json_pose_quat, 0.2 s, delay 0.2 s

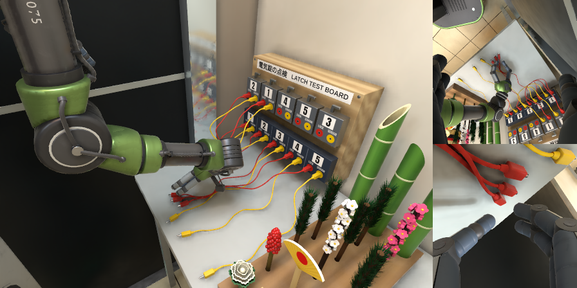R 286 -322 828, 6 73 -68, -88 36 31, 22, tips 0 -20 145, 12 19 147, -12 19 147. L 309 -92 1183, 8 -21 -97, 96 -26 14, 126, tips 0 75 145, 12 -74 147, -12 -74 147. Base. Camera -282 -404 1370, 83 -4 -56, -5 -100 0
{"right": {"position": [0.286, -0.322, 0.828], "rotation": [0.230, -0.460, 0.793, 0.327], "gripper": 0.022, "thumb": [0.000, -0.020, 0.145], "index": [0.012, 0.019, 0.147], "middle": [-0.012, 0.019, 0.147]}, "left": {"position": [0.309, -0.092, 1.183], "rotation": [0.110, 0.794, 0.597, -0.033], "gripper": 0.126, "thumb": [0.000, 0.075, 0.145], "index": [0.012, -0.074, 0.147], "middle": [-0.012, -0.074, 0.147]}, "base": [0.000, 0.000, 0.000]}

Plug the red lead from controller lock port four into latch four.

{"right": {"position": [0.288, -0.317, 0.819], "rotation": [0.238, -0.447, 0.797, 0.330], "thumb": [0.000, -0.020, 0.146]}, "left": {"position": [0.309, -0.091, 1.183]}}
